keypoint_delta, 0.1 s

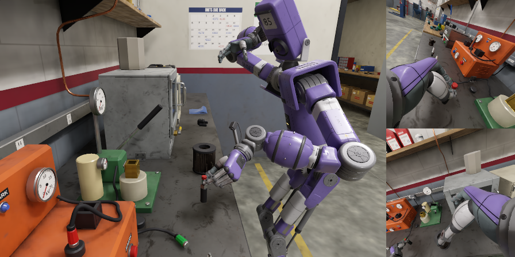R 178 38 1136, -28 65 -71, -94 -4 33, 96, tips 15 -12 123, 21 106 124, 4 106 125, -13 107 122. L 41 386 663, -82 57 -1, -1 0 100, 4, tips 15 -32 124, 16 -57 126, 6 -44 67, -10 -41 58. Camera 1388, 0 31 95, 100 0 0

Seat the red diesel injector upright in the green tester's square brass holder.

R500500500500501500500501500 L494486501501500496501500505t501487496i502513496m500500498r500500499
